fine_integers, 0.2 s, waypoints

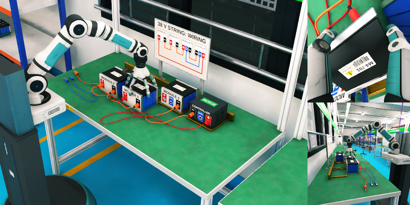R 628 -198 100, 0 0 -100, 100 1 0, 158, tips 0 -85 146, 92 -30 143, 52 72 146, -53 73 146, -92 -30 143. Base. Camera -843 -1760 1394, 60 59 -54, 71 -71 1
62805,-19790,9969,22101,22293,67,15810,0,-8518,14633,9232,-2952,14311,5168,7184,14621,-5262,7275,14625,-9165,-2961,14291,0,0,0

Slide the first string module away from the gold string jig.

62810,-19787,9966,22100,22291,62,12019,0,-6818,15033,6332,-2052,15111,3368,4684,15121,-3462,4775,15225,-6465,-2061,15091,2,-2,1
